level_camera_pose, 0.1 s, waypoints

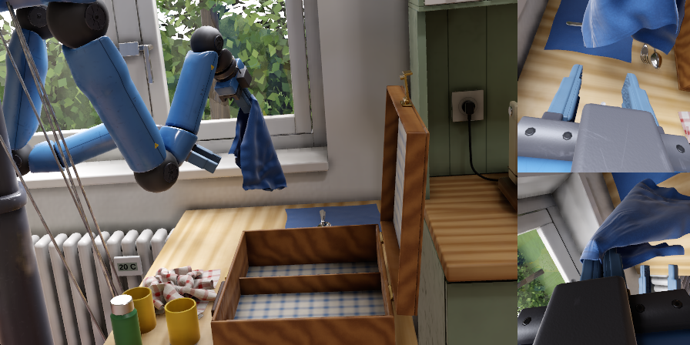R -56 314 1657, 34 79 51, -28 60 -75, 6. L -164 463 1686, 84 53 -9, -11 0 -99, 50. Base. Camera 659, -3 28 96, 100 10 0
R486579664534579551472560425006 L459616671584553491489500401050 B500500500

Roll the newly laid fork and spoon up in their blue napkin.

R486579664534579551472560425000 L459618664584553490488500401046
